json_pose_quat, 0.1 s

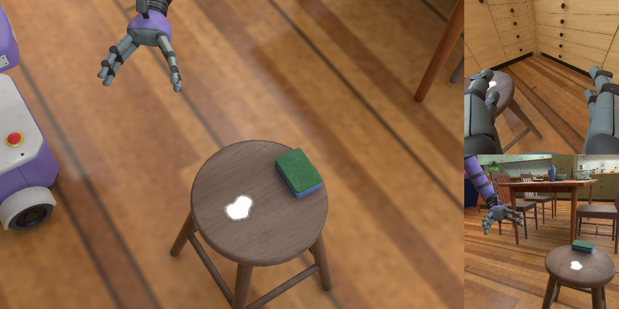R 340 -364 610, -61 -76 -23, -77 64 -5, 126, tips 18 -74 147, 18 74 147, -18 74 147, -18 -74 147. Camera 101 -1059 1504, 29 43 -86, 85 -53 2
{"arm": {"position": [0.340, -0.364, 0.610], "rotation": [0.553, 0.321, -0.715, 0.281], "gripper": 0.126, "thumb": [0.018, -0.074, 0.147], "index": [0.018, 0.074, 0.147], "middle": [-0.018, 0.074, 0.147], "ring": [-0.018, -0.074, 0.147]}}

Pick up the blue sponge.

{"arm": {"position": [0.340, -0.364, 0.609]}}
